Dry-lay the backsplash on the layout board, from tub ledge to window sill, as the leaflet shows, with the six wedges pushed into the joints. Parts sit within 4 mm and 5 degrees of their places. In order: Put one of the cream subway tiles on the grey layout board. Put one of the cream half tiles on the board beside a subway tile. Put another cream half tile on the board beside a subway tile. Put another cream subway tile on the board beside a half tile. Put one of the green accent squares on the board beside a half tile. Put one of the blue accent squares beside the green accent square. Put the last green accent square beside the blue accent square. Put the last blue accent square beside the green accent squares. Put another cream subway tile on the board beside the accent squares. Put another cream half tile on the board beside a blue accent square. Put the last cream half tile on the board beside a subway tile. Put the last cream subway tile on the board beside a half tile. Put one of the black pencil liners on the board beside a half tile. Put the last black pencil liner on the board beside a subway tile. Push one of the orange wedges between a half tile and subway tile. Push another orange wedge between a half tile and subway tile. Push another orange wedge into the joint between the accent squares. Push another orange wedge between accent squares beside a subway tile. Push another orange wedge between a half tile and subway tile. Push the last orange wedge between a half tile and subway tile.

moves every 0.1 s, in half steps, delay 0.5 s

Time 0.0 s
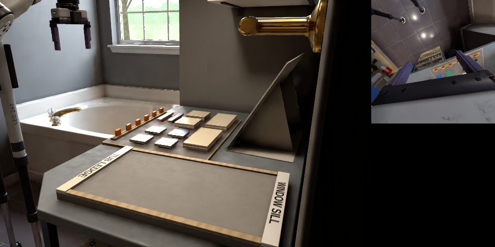C518 R403520515500600500559500581110e384496434

hold
B503500500
B512500500
B525499500
B538499500
B548498500
B556498500
B562498500
B565498499
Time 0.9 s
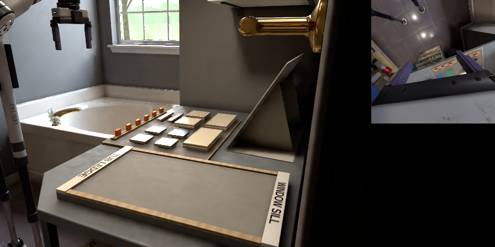C518 R406519514500600500559500581110e385496433

B565498499
B563498500
B559498500
B553498500
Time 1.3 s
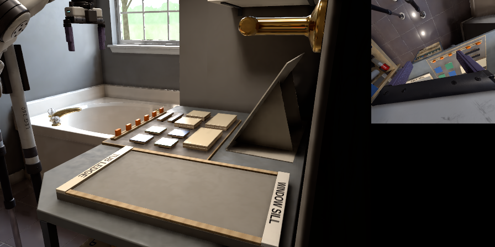C518 R425520498500600500559500581110e406496417

B544498500
B533499500
B520500500
B508500500
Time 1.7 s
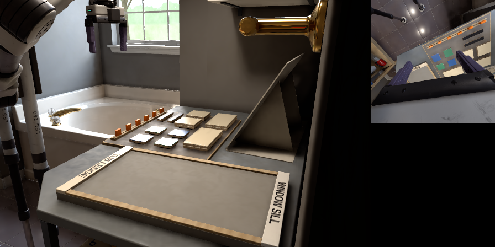C518 R445520483500600500559500580110e422496404

hold
hold
hold
hold
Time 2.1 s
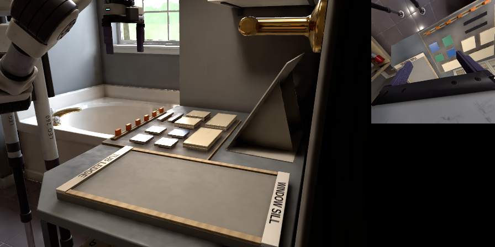C518 R458520472500600500559500580110e437496392

hold
hold
R506508499500504500500
R511518498500510500500
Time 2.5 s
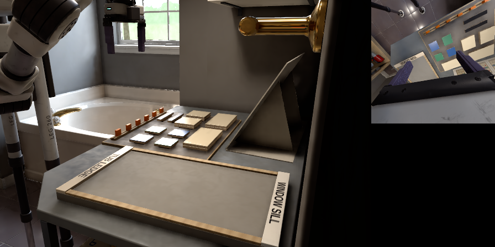C518 R459520472500600500559500580110e439496391

R522534496500520500500
R531546495500528500497
R536556494500532500500
R539560493500534500495
R540562492500536500500e517534490
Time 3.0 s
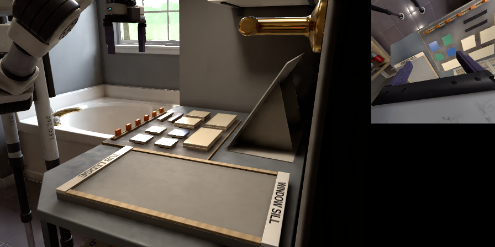C518 R459520472500600500560500580110e439496391

R540562492501536498500e523544492
R542560493501534498500
R543558494500534500497
R545556492500536500500
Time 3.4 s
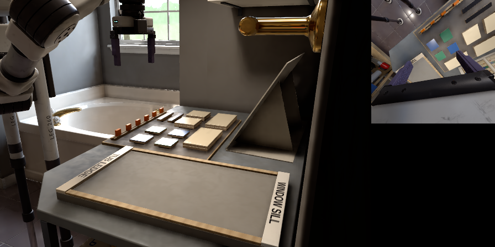C518 R466531470500600500576500565110e439499388

R545556492500536500500
R547552492500536500500
R549550493500536500497
R550548491501536498500e517524504
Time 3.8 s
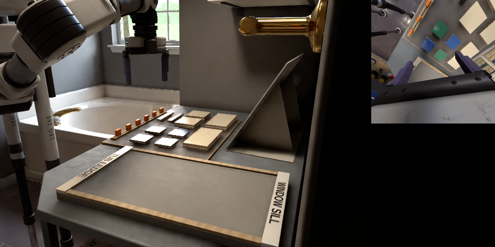C518 R474543469500600500589500546105e442505387

R553544491501536498500e525544503
R557538489500536500500e525542506
R561534490500536500497
R564528489498534499500
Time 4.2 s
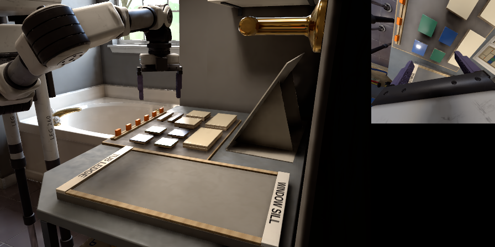C518 R484555467499600500598501520102e444507387

R568522487498534499500
R567522489500532500500
R559526490501528498500
R541526494501520498500
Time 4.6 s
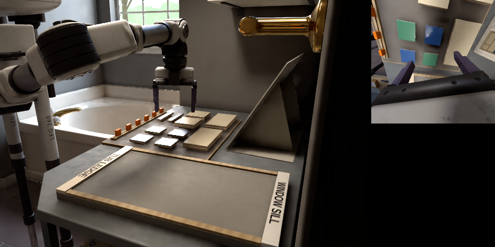C518 R496564464499600500600501494099e448515388

R522522496498512499500
R511514498
hold
R500502500
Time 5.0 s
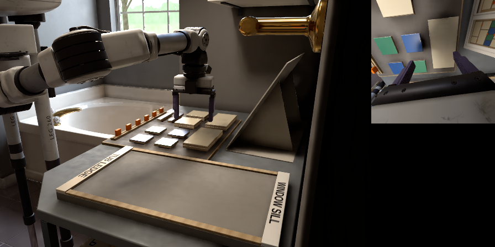C518 R510570462499600500595501469096e453517393

hold
hold
hold
hold
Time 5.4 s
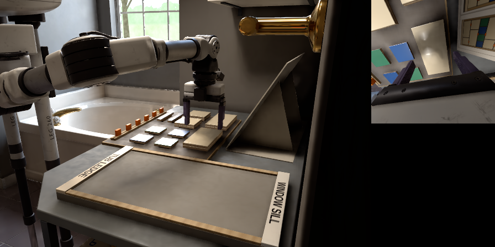C518 R516574460500600499591500459096e455519395

R500512500
R502526501501500498500
R503534500
R501532498501502498484
R500524500
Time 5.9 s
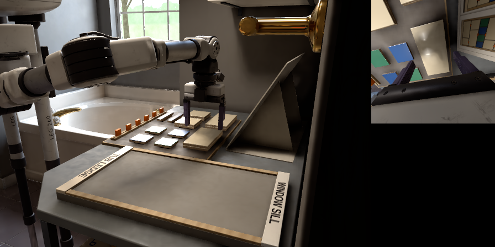C518 R516574460500600499591500459096e455519395

R500514500500500500500
hold
hold
R500500500500500500460
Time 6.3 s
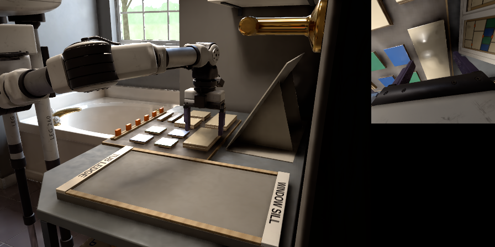C518 R516580460501600500591499459096e455521394

R500500500500500500460
R500500500500500500490
R500500500500500500490
R500500500500500500490
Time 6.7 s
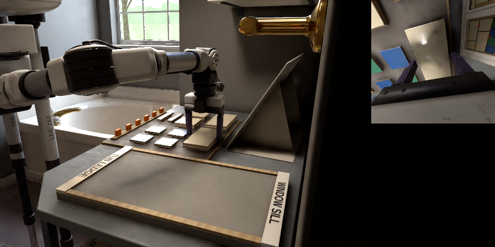C518 R516582460501600500591499459080e455523393

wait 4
R500484500
R497470498
R477458481
R454456460
R436468442502500501500
R422486430502500504500
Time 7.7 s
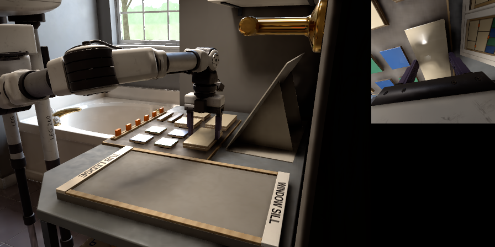C518 R516582460501600500591499459076e455523393

R417496427
R416498425500498503500
R414498427500498503500
R414500424501500506500
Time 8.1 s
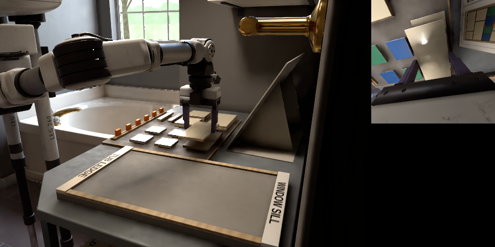C518 R511575456501600500591499459076e451519389

R416500425
R417502427
R421508432500500503500
R430514440
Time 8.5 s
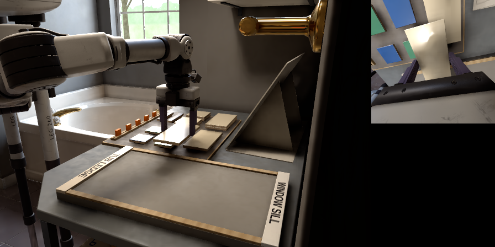C518 R494573442500600501591501459076e434517373

R454520460
R478522479
R493516493
R498508499
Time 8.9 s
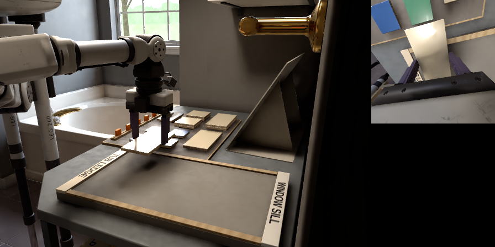C518 R476573426498600502591503459076e414519361

R500502500
hold
hold
hold
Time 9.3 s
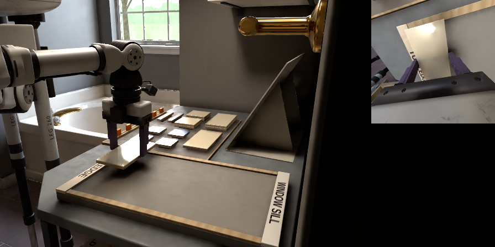C518 R465577417496600502591504459076e400522356

hold
R500500500
R498504499502498501500
R498508499
R500510497
R500510500
R500510500
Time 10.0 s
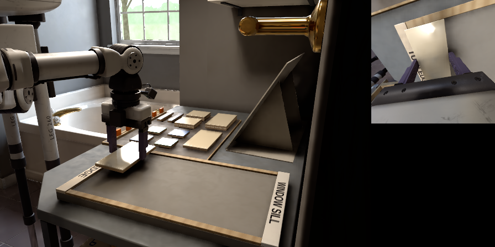C518 R465579417496600502591504459076e400523356

R499510502
R499508502
R499506502
R499504502
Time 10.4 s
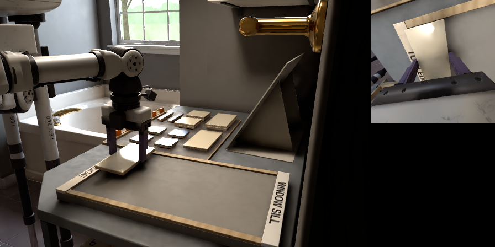C518 R465580417496600503592505460076e399524356

R499502502500500500510
R500502500500500500507
R500500500
hold
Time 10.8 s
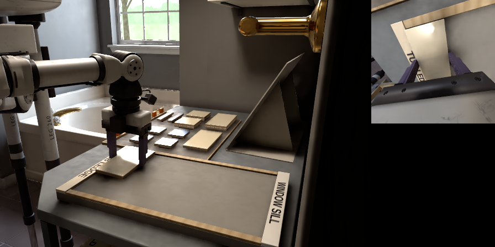C518 R465583417496600503592505460076e400525355

hold
hold
hold
hold
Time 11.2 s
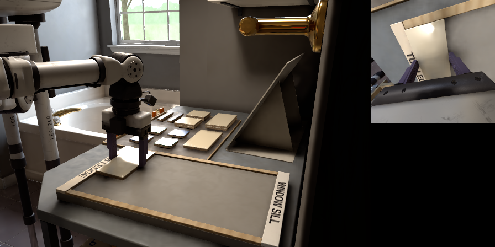C518 R465583417496600503592505460078e400525355

R500486500
R502468504
R511456525498500499503
R525454552498500499504
R535470579
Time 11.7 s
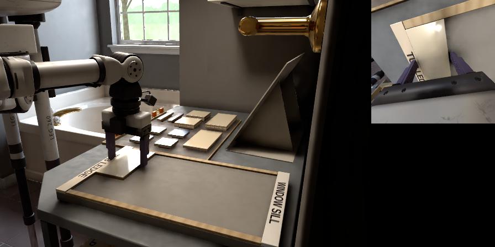C518 R465583417496600503592505460083e400525355

R543488594500500500505
R548498602
R548500602500502497500
R548500602e597492564
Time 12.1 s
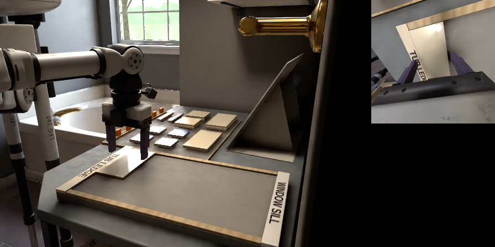C518 R466578419496600502592504460083e402522357

R548500602500500497503
R548500602
R548500602
R548500602500500497500
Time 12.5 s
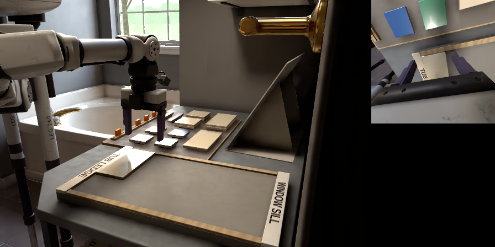C518 R475573438496600502592504460088e421516366

R549502603
R549502603500502497500
R548502602500502497503
R545504596
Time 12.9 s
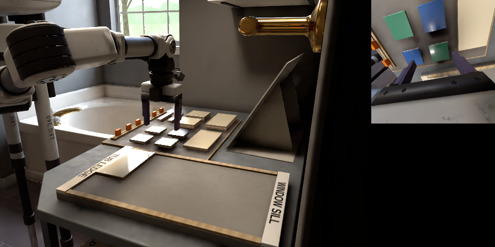C518 R485573460498600501591502460091e442514381

R540510585
R529516560
R517518532500500497500
R509512511
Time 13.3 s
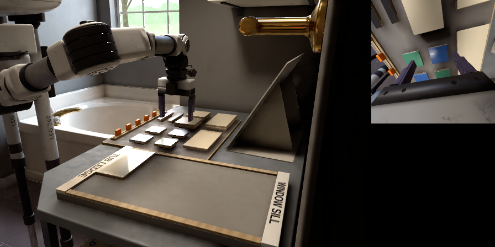C518 R496573482499600500591501459091e457514401

R503506502
hold
hold
hold
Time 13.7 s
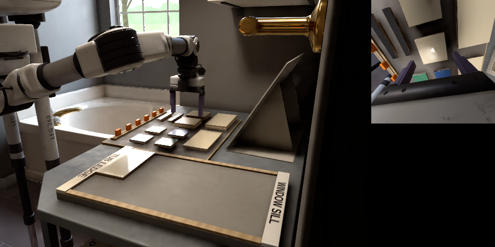C518 R504575500500600500591500459094e465516419

hold
hold
R499508502
R499518502
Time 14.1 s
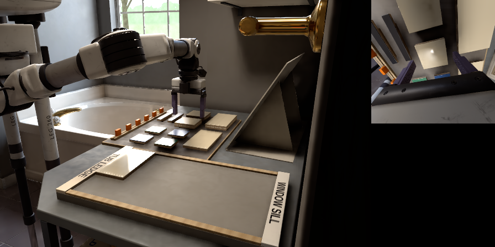C518 R505577501501600499591499459094e465517420

R499522502
R499522502500500500486
R500516500
R500508500
R500504500
R500502500
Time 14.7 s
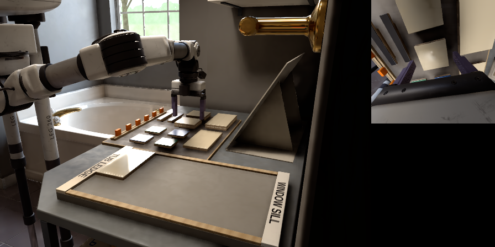C518 R505579501501600500591499459094e466517420

R500500500500500500460
R500500500500500500460
R500500500500500500490
R500500500500500500490
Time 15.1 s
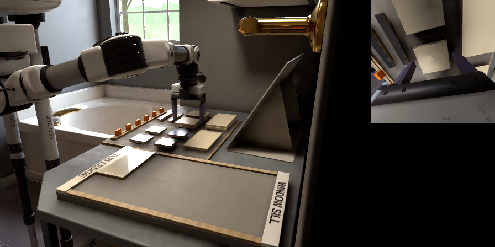C518 R505582501501600500591499459086e466519420

R500500500500500500490
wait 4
R500484500
R498470496
R490460473
R477458447
R467470422502500501500
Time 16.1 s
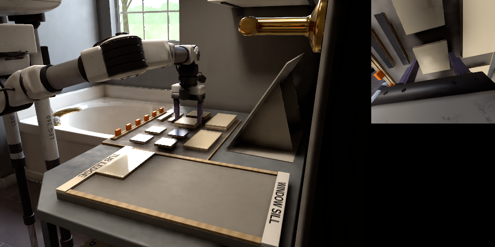C518 R505582501501600500591499459076e466519420

R460486408
R456498400
R454500399500498503500
R453498400
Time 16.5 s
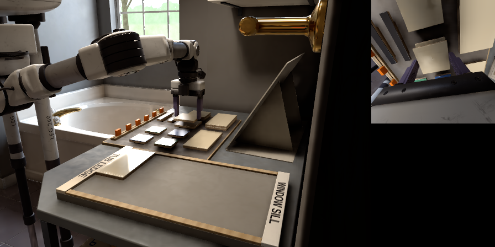C518 R504577499501600499591499459076e465516418

R454500399
R456500400
R456500400
R456500400500500503500
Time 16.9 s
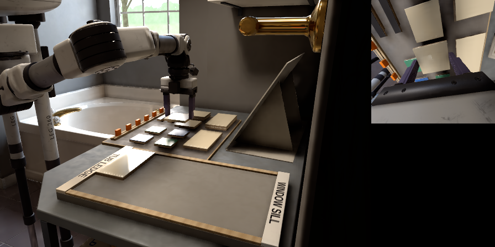C518 R496573481501600500591499459076e456513400

R456500400
R456500400
R454500402499500502500
R454500402
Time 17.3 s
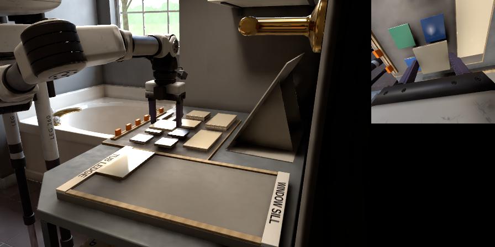C518 R486573460500600501591500459076e441513381

R454500402
R456500400500500503500
R456498400
R457500401
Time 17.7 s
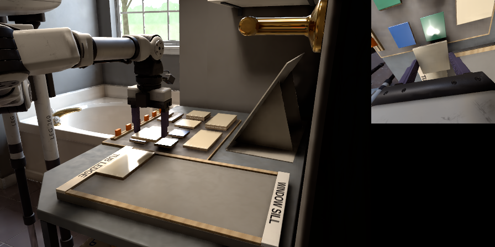C518 R476573438499600501591502460076e422515366

R458504404499500502500
R460512411
R466520424499500502500
R477526452
